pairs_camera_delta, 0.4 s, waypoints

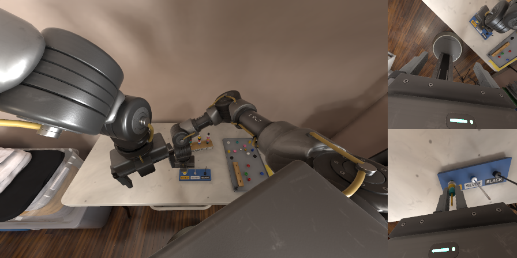R -52 234 743, 0 68 73, 100 -2 1, 15. L -117 121 365, 0 68 73, 88 -35 32, 110. Base. Camera 780, 0 -68 -73

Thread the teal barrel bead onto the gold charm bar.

R: position x=+0 y=-1 z=-2 grip=+13 | L: position x=+0 y=+0 z=+0 | base forward=+0 left=+0 turn_left=+0.0
